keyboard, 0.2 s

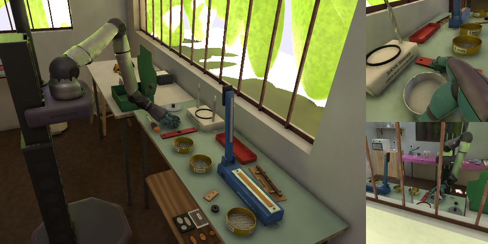R -37 770 1373, 62 70 35, 58 -10 -81, 96, tips 15 -20 118, 21 114 119, 4 114 121, -13 115 117, -29 112 97. Base. Camera 803, 2 50 87, 100 -3 0

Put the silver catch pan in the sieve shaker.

> a1 r1 s1
